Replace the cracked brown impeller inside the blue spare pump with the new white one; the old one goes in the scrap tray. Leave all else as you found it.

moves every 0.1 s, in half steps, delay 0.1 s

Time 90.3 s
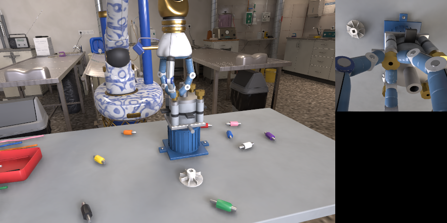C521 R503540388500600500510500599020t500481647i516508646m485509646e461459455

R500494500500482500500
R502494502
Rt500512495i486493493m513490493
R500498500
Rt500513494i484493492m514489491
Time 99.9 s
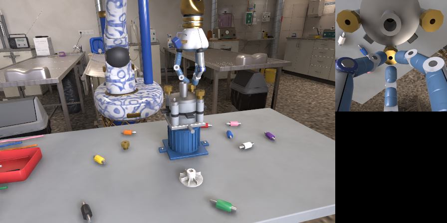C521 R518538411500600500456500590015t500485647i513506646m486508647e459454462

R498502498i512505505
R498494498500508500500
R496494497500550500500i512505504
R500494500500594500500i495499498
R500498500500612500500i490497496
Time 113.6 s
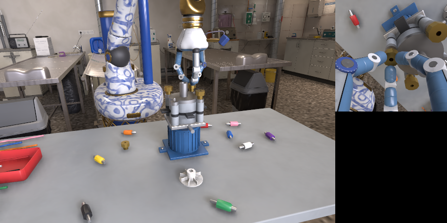C521 R517538410500600499439499421015t500484647i513508646m486507646e470453472

R502508502502378500500
R502508502502380500500
R500508500502378500500m501502501
R500508500502378500500i502499502
R502508500502380500500
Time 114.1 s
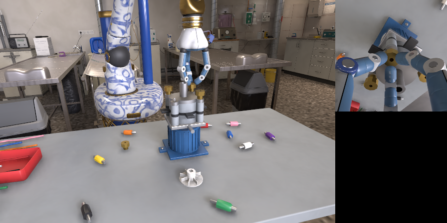C521 R517538410500600499545499411015t500485647i513509646m486507646e467453470

R502508502502378500500i502498502
R500510502502376500500
R500510502502378500500i503499501m501503500
R500510500502380500500m502503500
R500510500502380502500i504500501
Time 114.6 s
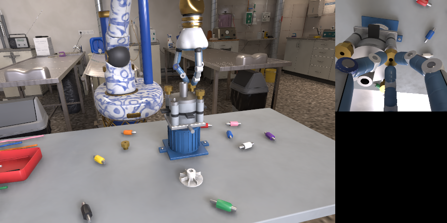C521 R518538410501600500600499503014t500485647i512507646m486507647e463453467

R500508502502378502500t500499500
R500508502502378500500
R500508502502378500500i504500502
R500508502500378500500m502504501
R500508502500380500500i504501502
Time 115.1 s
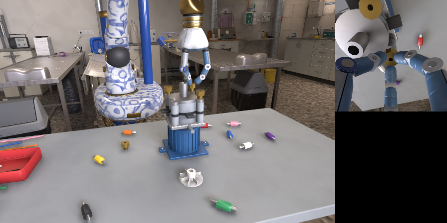C521 R518538410500600500550500586014t500484647i513507646m487507646e461454464

R500508500500380500500m501504501
R500508500502386500500i503502502
R500508500500430500500t500501500i503502502
R498508500500474500500i503502502
Rm499502501
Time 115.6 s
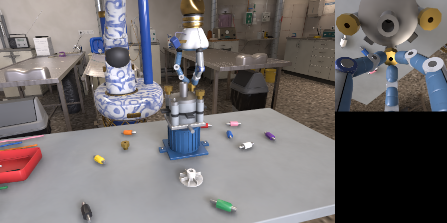C521 R518538410500600500458500591015t500484647i513507646m488509647e458455461

Ri504502502m499500500
R500506500m499498499
R500498500i504503502m499497499
R500490500500506500500
R500490500500548500500i501501501
R500494500500592500500i498499499
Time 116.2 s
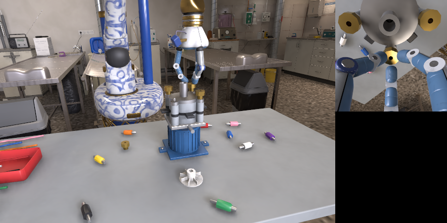C521 R518537410500600500471500596017t500485647i516509648m487508646e458454462

R500498500500612500500
R498500500498616500500i498499499
R498500500498616500500
R500500500500616500500
R500500498500616500500
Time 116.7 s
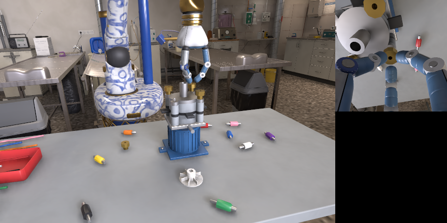C521 R517536410500600500563500578015t500485647i514508647m487508646e461453465

R500500500500618500500
R500498500500616502500
R502500500500618500500
R500500500500616500500
R500500500500616500500
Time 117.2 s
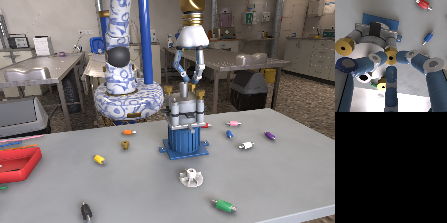C521 R518537410500600500598500478015t500485647i514508647m487508646e464453468

R500500500500618500500
R500500500500618500500
R498500500500618500500
R500500500500616500500
R500500500500616502500
